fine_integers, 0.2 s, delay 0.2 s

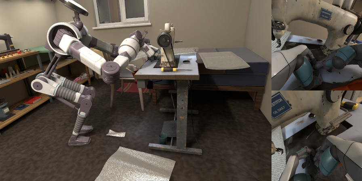R 791 -69 787, 32 69 -65, 45 -72 -54, 0, tips 30 54 100, 26 59 153, 8 55 93. L 802 -69 761, -25 -67 -70, -94 35 0, 9, tips 24 -36 133, 26 -76 135, 9 -55 82. Base. Camera 522 -1602 1132, 6 92 -39, 99 -10 -8
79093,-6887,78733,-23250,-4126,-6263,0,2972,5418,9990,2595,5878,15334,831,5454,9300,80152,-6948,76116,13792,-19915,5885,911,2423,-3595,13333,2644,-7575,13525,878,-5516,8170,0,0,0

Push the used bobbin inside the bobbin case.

79015,-6800,78711,-23268,-4129,-6223,0,3014,5435,9986,2496,6174,15433,830,5453,9289,80195,-6942,76092,13791,-19911,5884,0,2443,-3982,13240,2697,-7173,13362,880,-5515,8182,-10,8,4
